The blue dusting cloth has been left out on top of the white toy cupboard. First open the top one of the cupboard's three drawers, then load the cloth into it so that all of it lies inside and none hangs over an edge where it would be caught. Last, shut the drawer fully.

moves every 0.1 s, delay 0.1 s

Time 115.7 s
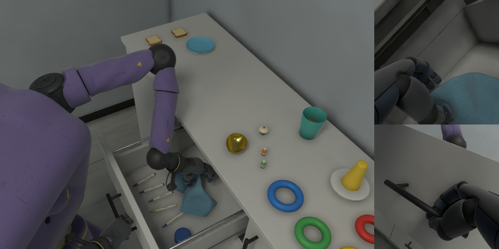C547 R452738366510586549572460556000t518536602i526543606m507543606e401716262 L509738405515599504406516470050t517493606i526427607m507427607e480648453

L491481495500500501500
L485471492500501502500
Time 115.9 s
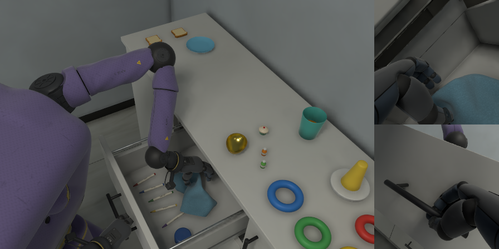C547 R452738366510586549572460556000t518536602i526543606m507543606e401716262 L508736404515599504406515470051t517493606i526427607m507427607e480648453

L480464489499503505500
L476462487497504509500
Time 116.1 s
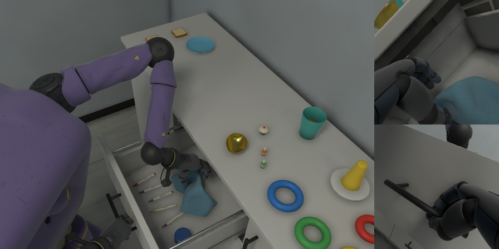C547 R452738366510586549572460556000t518536602i526543606m507543606e401716262 L504729402513599504405513471051t517493606i526427607m507427607e479644454

L477459487496505512500
L480455489497505513500
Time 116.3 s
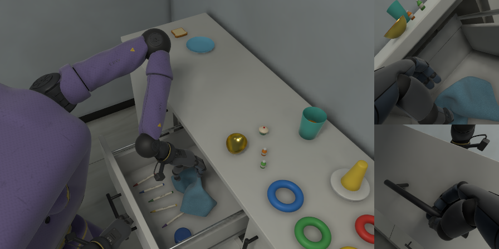C547 R452738366510586549572460556000t518536602i526543606m507543606e401716262 L499721400505600501403505475051t517493606i526427607m507427607e476639457

L487451492497503513500
L494447496497501512500
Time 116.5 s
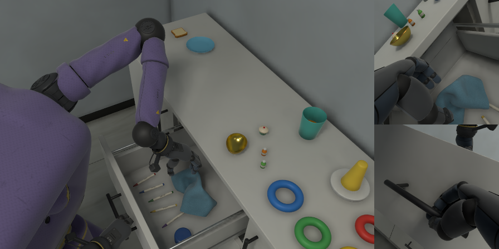C547 R452738366510586549572460556000t518536602i526543606m507543606e401716262 L495711397495600499403495478050t517493606i526427607m507427607e473633460

L498445499498500510500
L499446500498500510500e483485511
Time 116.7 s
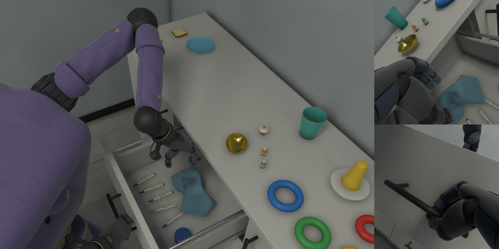C547 R452738366510586549572460556000t518536602i526543606m507543606e401716262 L494696397485599496404485479050t517493606i526427607m507427607e465625466

L500453500498500509500
L499465500499500507500
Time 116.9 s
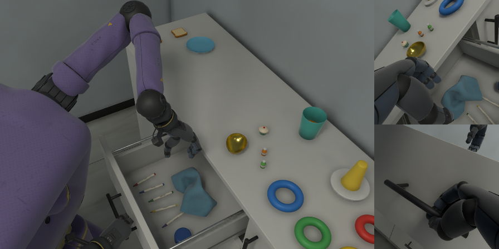C547 R452738366510586549572460556000t518536602i526543606m507543606e401716262 L494686397478597494405478479050t517493606i526427607m507427607e462622468

L499478499500500504500
L499490499
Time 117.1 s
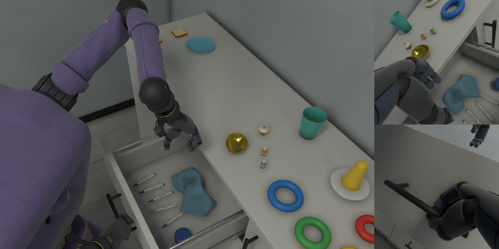C547 R452738366510586549572460556000t518536602i526543606m507543606e401716262 L494681397475597494406474479050t517493606i526427607m507427607e461621468

L499497499500500500500
hold
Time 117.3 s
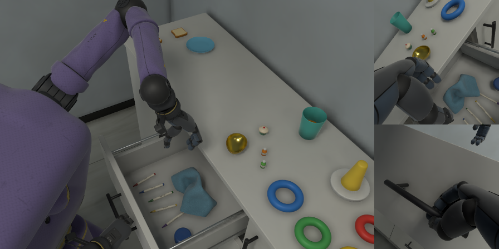C547 R452738366510586549572460556000t518536602i526543606m507543606e401716262 L494680397475597494406474479050t517493606i526427607m507427607e461620468

hold
hold
hold
L499499500
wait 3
R507495503
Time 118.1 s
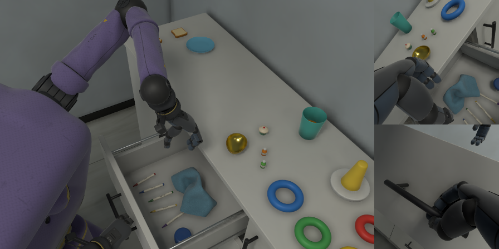C547 R452738366510586549572460556000t518536602i526543606m507543606e401716262 L494681397475597494406474479050t517493606i526427607m507427607e461620468

R515495507
R526495513500500499500t503524487 L499499500
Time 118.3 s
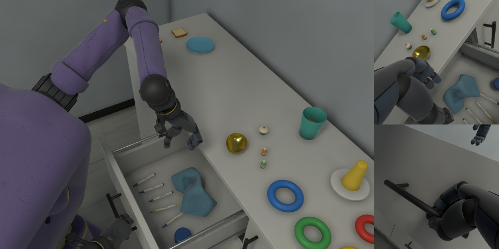C547 R452738366510586549572460556000t518536603i526542605m507542605e402716262 L494680397475597494406474479050t517493606i526427607m507427607e461620468

R534495517500501499500
R540496520500502500500t503525487
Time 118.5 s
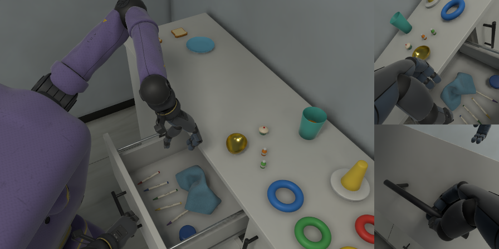C547 R457738369510586549572460556000t518536603i526542605m507542605e406715265 L494681397475597494406474479050t517493606i526427607m507427607e461621468

R543496522500502500500t503524487
R545496523t504525487i500483489
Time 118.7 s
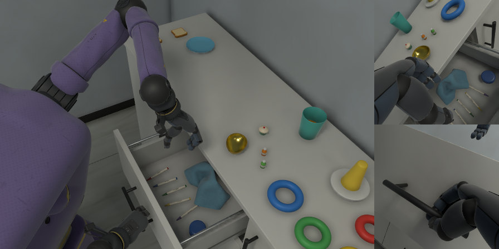C547 R466738373511586550574460554000t518536603i526542605m507542605e412714271 L494681397475597494406474479050t517493606i526427607m507427607e461621468

R545496524500501499500
R545496524499502499500
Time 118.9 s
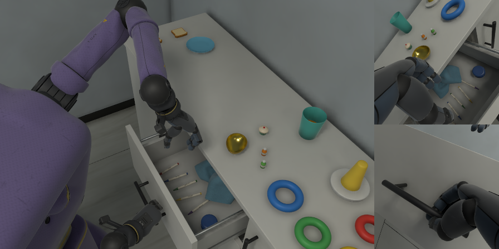C547 R478738379511586550574460553000t518536602i526542605m507542605e422710281 L494681397475597494406474479050t517493606i526427607m507427607e461621468

R544496523499502499500t504525486m500490494
R543497523500502500500e531470535
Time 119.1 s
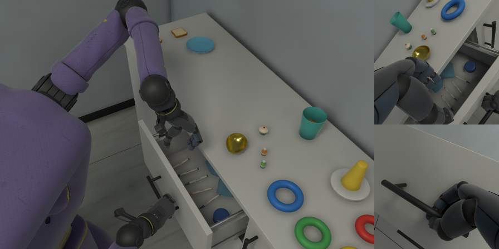C547 R485738383512586549575460552000t518536603i526542605m507542605e425708285 L494681397475597494406474479050t517493606i526427607m507427607e461621468

R541497522500502500500e529466537
R535497519m500490495
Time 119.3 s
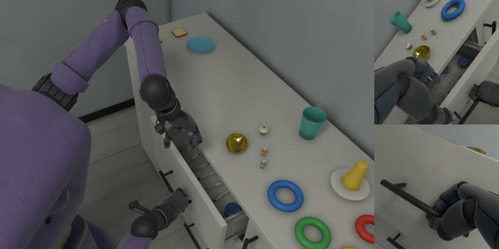C547 R497738389513586549576460551000t517536602i526542605m507542605e434699297 L494681397475597494406474479050t517493606i526427607m507427607e461620468

R528497515500501500500i500482489
R519497510
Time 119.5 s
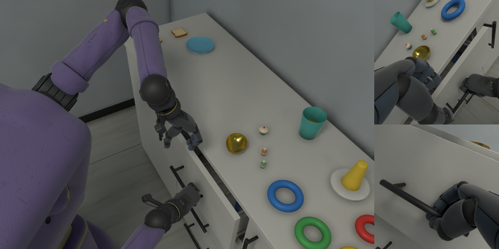C547 R504738392514586549577460550000t517537602i526542605m507542605e436696300 L494681397475597494406474479050t517493606i526427607m507427607e461620468

R512497507499501499500
R507497504i500482488m500490494
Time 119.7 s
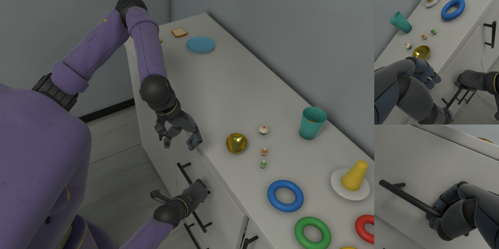C547 R509738395514586549577460549000t517537602i526541606m507541605e439691307 L494681397475597494406474479050t517493606i526427607m507427607e461620468

R504497503e503488513
R503498502e503488512
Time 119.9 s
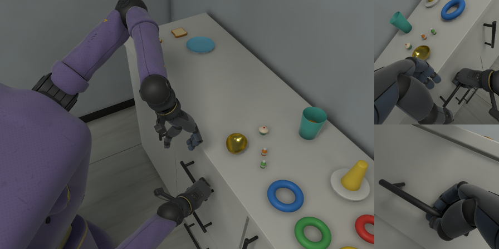C547 R511738396515586548577459549000t517537602i526541606m507541606e440688310 L494681397475597494406474479050t517493606i526427607m507427607e461620468

R503497501e503489511
R502496500t504525486e502493507
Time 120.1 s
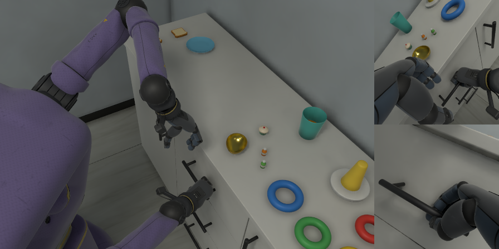C547 R512738397515586548577459549000t517537602i526541605m507541605e440686313 L494681397475597494406474479050t517493606i526427607m507427607e461620468

Ri500484489
Rt504524487i500483488
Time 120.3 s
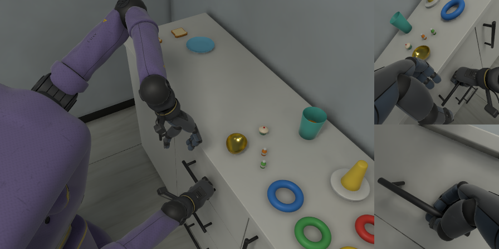C547 R513739397515586548577459549000t517536602i526539605m507539605e440685315 L494681397475597494406474479050t517493606i526427607m507427607e461620468

R498493499
Rt504524488i500484488
R497493499t502512496i500495496m500503500
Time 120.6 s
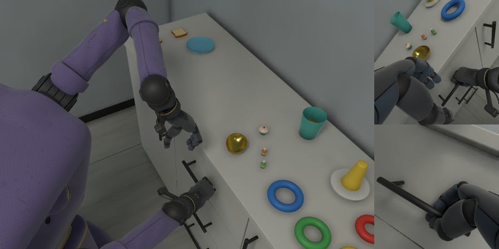C547 R513739397515586548577459549000t517536602i526539604m507539604e440685315 L494681397475597494406474479050t517493606i526427607m507427607e461620468

R496492498t500488503i500519502m500519503
R496492498t500471503i500535502m500536502
